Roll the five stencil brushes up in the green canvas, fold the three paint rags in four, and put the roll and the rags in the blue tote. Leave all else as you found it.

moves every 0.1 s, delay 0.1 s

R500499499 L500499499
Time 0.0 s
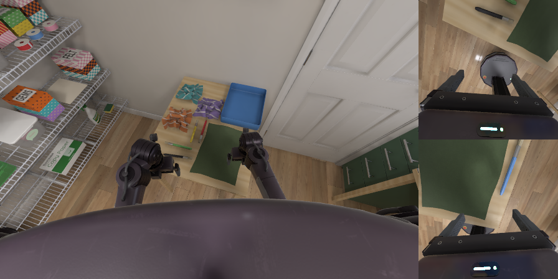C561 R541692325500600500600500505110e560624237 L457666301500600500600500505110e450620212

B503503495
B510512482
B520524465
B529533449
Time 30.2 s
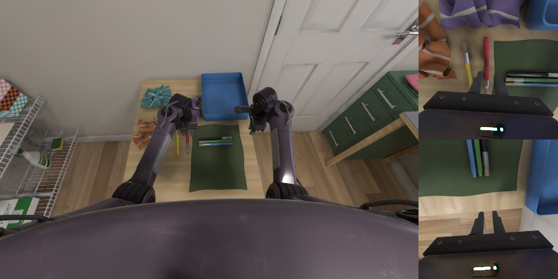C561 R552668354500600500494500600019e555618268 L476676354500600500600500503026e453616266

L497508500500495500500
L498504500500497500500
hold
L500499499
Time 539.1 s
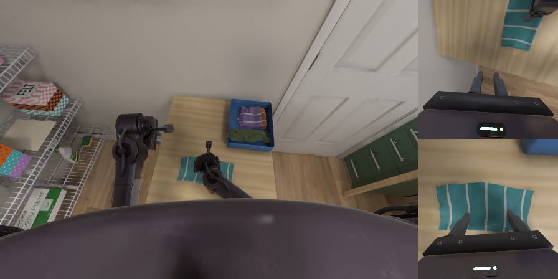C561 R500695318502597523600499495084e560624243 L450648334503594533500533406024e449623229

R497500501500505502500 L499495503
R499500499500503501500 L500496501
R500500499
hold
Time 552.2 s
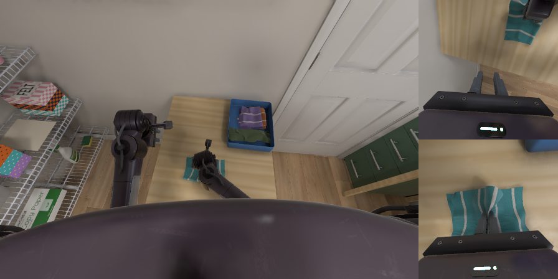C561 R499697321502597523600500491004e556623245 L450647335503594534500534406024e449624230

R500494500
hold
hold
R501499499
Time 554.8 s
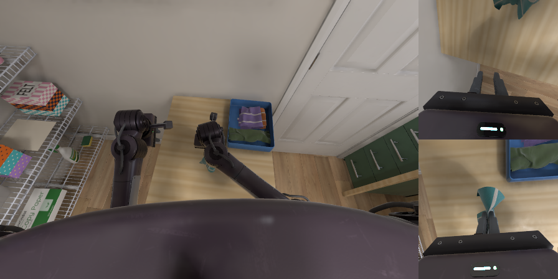C561 R504664332502597522600500491004e564622257 L450647335503594534500534406024e449624230

R502495503
hold
hold
hold
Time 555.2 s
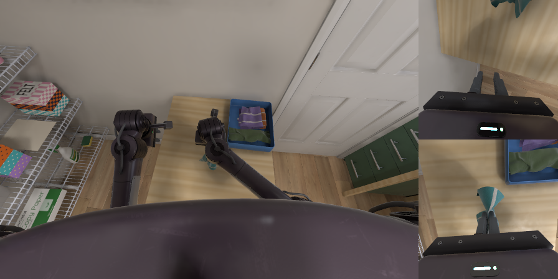C561 R504664333502597523600500491004e564622257 L450647335503594534500534406024e449624230

hold
hold
R501499499
hold
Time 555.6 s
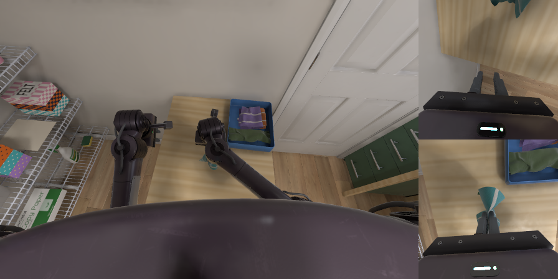C561 R505664333502597523600500491004e564622257 L450647335503594534500534406024e449624230

hold
hold
hold
hold
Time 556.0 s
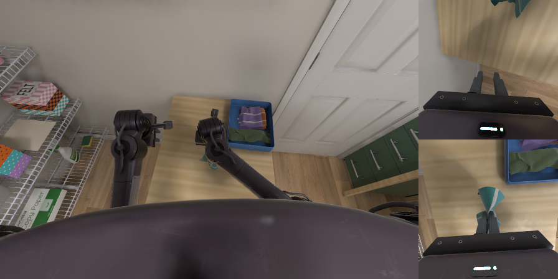C561 R505664333502597523600500491004e564622257 L450647335503594534500534406024e449624230

hold
hold
hold
hold
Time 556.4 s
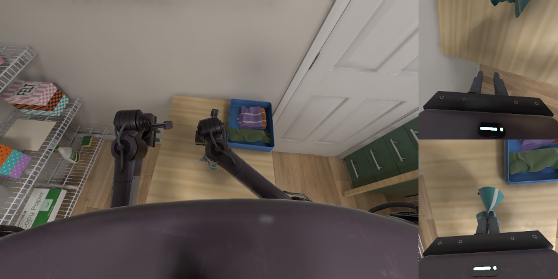C561 R505664333502597523600500491004e564622257 L450647335503594534500534406024e449624230

hold
hold
hold
Re500501496
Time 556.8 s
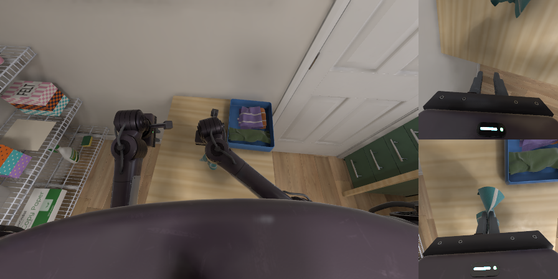C561 R504664333502597523600500491004e564622257 L450647335503594534500534406024e449624230

hold
Re499501495
hold
R501499500
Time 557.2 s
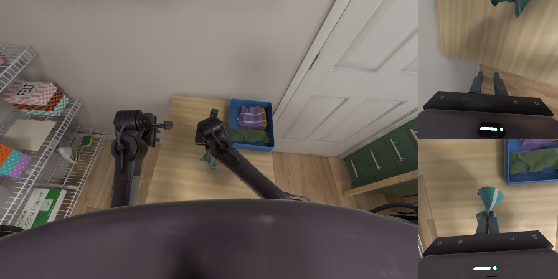C561 R505664333502597522600500491004e564622255 L450647335503594534500534406024e449624230

R503497503
R508493508
R513489513
R517486518e493500503
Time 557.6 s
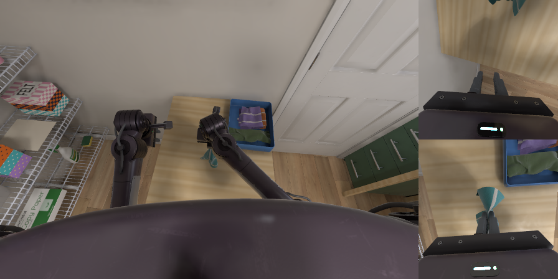C561 R508661337502597523600500491004e564622256 L450647335503594534500534406024e449624230

R521484522
R524482525
R526480528
R528479530
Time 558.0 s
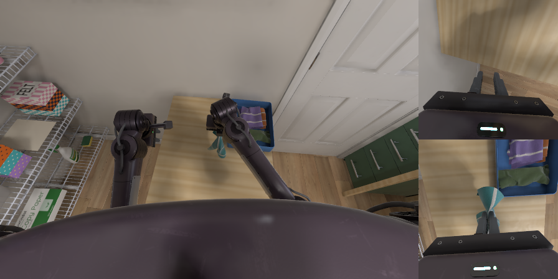C561 R519652350502597522600500491004e560621259 L450647335503594534500534406024e449624230

R530478531
R531478531
R530479530
R529481528
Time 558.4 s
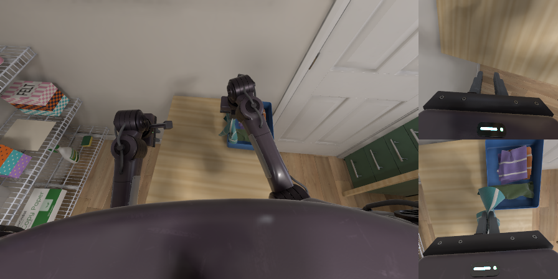C561 R532643364502597522600500491004e557618268 L450647335503594534500534406024e449623230

R528483527
R500499499
hold
hold
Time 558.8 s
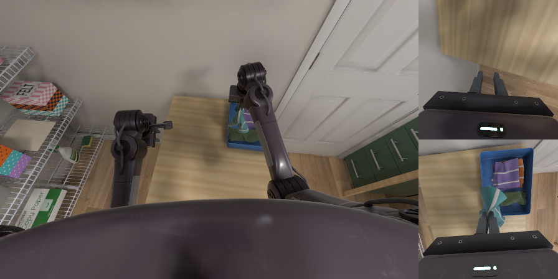C561 R534643365502597522600500491004e557617270 L450647335503594534500534406024e449623229

R500498498
hold
hold
hold
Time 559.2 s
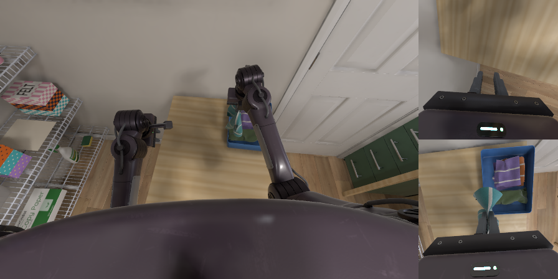C561 R534642365502597522600500491004e557617270 L450647335503594534500534406024e449623230

hold
hold
hold
hold
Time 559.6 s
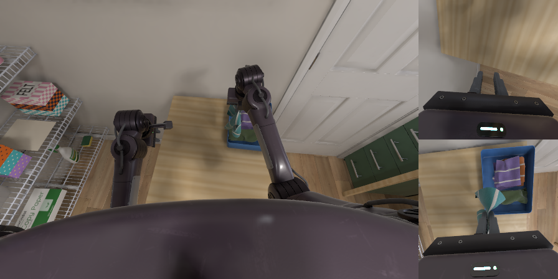C561 R534642365502597523600500491004e557617270 L450647335503594534500534406024e449624230

hold
hold
hold
hold
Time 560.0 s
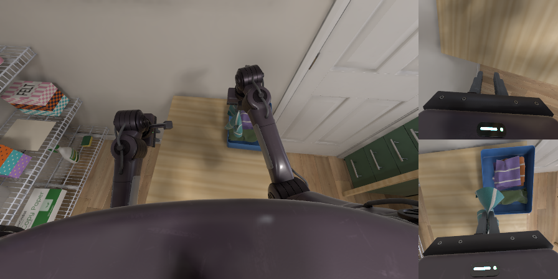C561 R534642365502597522600500491004e557617270 L450647335503594534500534406024e449623230

hold
hold
hold
hold
